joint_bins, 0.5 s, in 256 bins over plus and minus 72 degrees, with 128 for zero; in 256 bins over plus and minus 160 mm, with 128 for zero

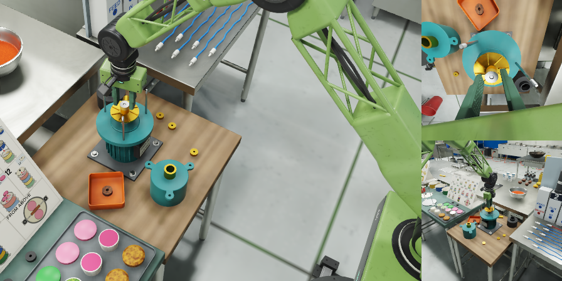R joints 0 46 94 0 41 76, 920 2 212, 0 0 -100, 97 23 0, 34. Torso joints 681. Base. Camera 417 723 1190, 19 -59 -78, -88 -45 12

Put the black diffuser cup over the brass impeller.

130 125 118 128 141 93 144 128 128 128 128
